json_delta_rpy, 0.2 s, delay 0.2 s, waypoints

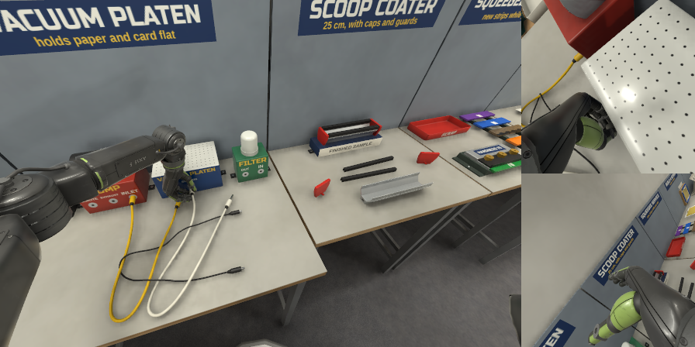R 498 -210 1430, 80 56 -19, 57 -82 -3, 96, tips 15 -12 123, 21 106 124, 4 106 125, -13 107 122, -28 104 102. L 602 164 867, 11 -49 -87, 16 -85 50, 8, tips 15 -37 124, 21 -61 126, 4 -59 126, -12 -56 122, -27 -54 109. Base. Camera 103 -11 1402, 72 -9 -69, -13 -99 0

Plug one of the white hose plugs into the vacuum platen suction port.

{"right": {"position": {"x": -2.0, "y": 0.3, "z": 0.0}}, "left": {"position": {"x": 14.1, "y": 0.2, "z": 4.0}, "rotation": {"roll": -0.1, "pitch": -0.6, "yaw": 0.2}, "grip": 0.00, "thumb": {"thumb_x": 7.3, "thumb_y": -46.3, "thumb_z": -30.7}, "index": {"index_x": -1.9, "index_y": 30.5, "index_z": -15.2}, "middle": {"middle_x": 1.1, "middle_y": 16.3, "middle_z": -8.1}, "ring": {"ring_x": 1.0, "ring_y": 7.4, "ring_z": -3.1}, "little": {"little_x": 0.1, "little_y": 0.1, "little_z": 0.0}}, "base": {"forward": 0.2, "left": 0.0, "turn_left": 0.0}}
